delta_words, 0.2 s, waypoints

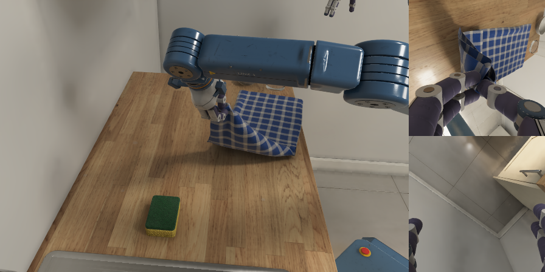R 533 419 1384, -4 100 -6, -79 -7 -61, 126, tips 0 -75 146, 12 74 147, -12 74 147. L 46 449 709, 31 80 51, 29 -59 75, 0, tips 0 9 146, 12 -4 147, -12 -4 146. Camera 646, 1 60 80, 100 -2 0

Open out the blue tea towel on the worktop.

R left 1 away 1t500500500i500500500m500500500 L left 15 down 30 near 46 tipnear 1 open 1t500490496i500508496m500506497
